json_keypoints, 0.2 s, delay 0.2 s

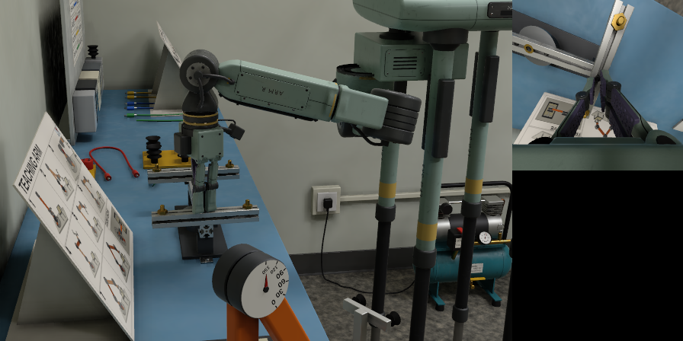R 633 329 964, 0 0 -100, -35 94 0, 8. Base. Camera 740 1611 1452, -15 -94 -32, -99 16 1
{"arm": {"points": [632.7, 329.1, 1083.7, 637.9, 316.2, 963.7, 628.1, 342.4, 963.7]}, "base": [0.0, 0.0, 0.000]}

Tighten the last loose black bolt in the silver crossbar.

{"arm": {"points": [632.8, 329.1, 1082.7, 639.8, 310.9, 962.7, 626.2, 347.6, 962.7]}, "base": [-0.2, 0.1, 0.000]}
